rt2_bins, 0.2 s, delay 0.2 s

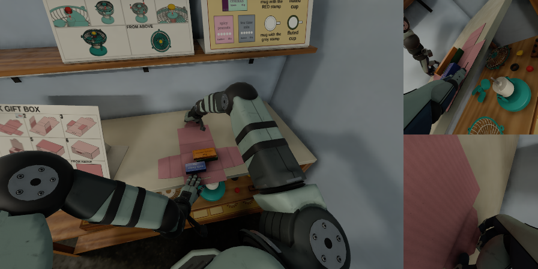R 674 -368 783, 23 -48 -84, 74 65 -17, 15, tips 14 20 90, 14 59 92, 5 37 63, -9 34 55. L 323 -140 756, 10 -11 -99, -66 73 -15, 25, tips 47 -87 62, 22 -120 82, 4 -130 84, -15 -122 82. Base. Head -34 46. Camera 118 -46 1346, 58 -39 -72, -56 -83 0

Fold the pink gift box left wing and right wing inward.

0 128 130 127 140 118 149 205 128 127 128 128 128 128 128 128 128 128 128 128 128 128 128 128 128 128 222 128 128 128 128 127 127 128 128 128 128 128 128 128 128 128 128 128
